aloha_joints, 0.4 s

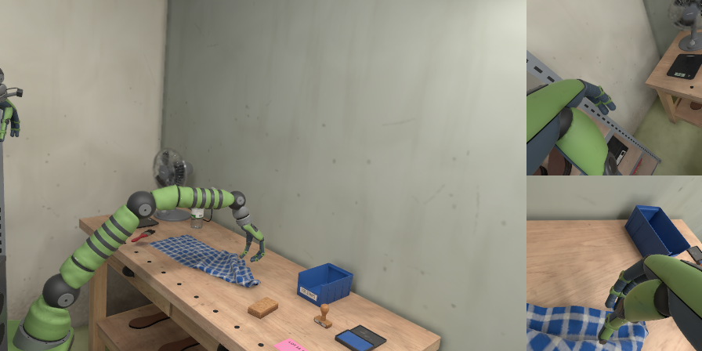R joints 63 16 -10 61 -18 62 41, 235 -916 90, 10 16 -98, -30 -94 -19, 30, tips 15 18 147, 23 63 144, 6 64 144. L joints -89 28 -60 34 -12 109 24, 361 20 508, 0 0 -100, -100 0 0, 118, tips 15 27 141, 23 -110 144, 6 -110 144. Torso joints 216. Camera -1447 -579 816, 95 -21 -21, -19 -98 10
[-1.560, 0.481, -1.055, 0.598, -0.216, 1.903, 0.412, 1.00, 0.015, 0.027, 0.141, 0.023, -0.110, 0.144, 0.006, -0.110, 0.144, 1.099, 0.278, -0.176, 1.064, -0.320, 1.081, 0.711, 0.25, 0.015, 0.018, 0.147, 0.023, 0.063, 0.144, 0.006, 0.064, 0.144, 0.216]

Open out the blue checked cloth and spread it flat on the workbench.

[-1.561, 0.480, -1.055, 0.600, -0.216, 1.902, 0.413, 1.00, 0.015, 0.027, 0.141, 0.023, -0.110, 0.144, 0.006, -0.110, 0.144, 0.981, 0.260, -0.070, 1.150, -0.490, 0.946, 0.656, 0.26, 0.015, 0.019, 0.147, 0.023, 0.064, 0.144, 0.006, 0.064, 0.144, 0.216]
